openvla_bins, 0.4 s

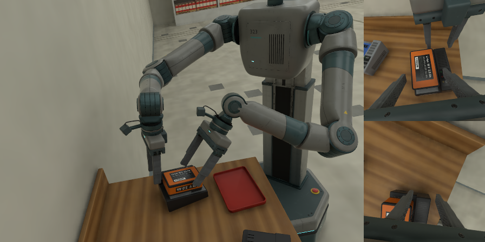R -94 180 914, 0 89 45, -34 -42 84, 63. L 30 167 880, -50 84 22, -34 -43 84, 103. Camera 684, -16 -85 -50

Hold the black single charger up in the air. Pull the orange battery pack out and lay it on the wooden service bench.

131 137 134 128 128 128 125 121 139 131 128 128 128 205
